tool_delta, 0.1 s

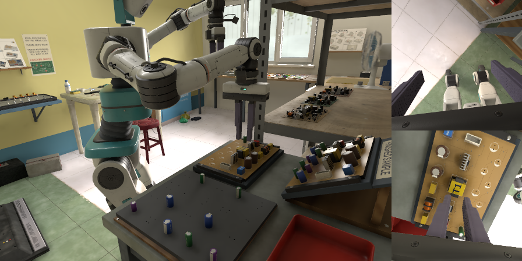R 143 274 702, 0 100 0, -88 0 48, 23. L 90 98 1109, 0 100 0, 16 0 -99, 128. Base. Camera 1217, -1 34 94, 100 4 0

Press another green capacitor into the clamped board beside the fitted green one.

R558485500500500505500 L500500500 B500500500
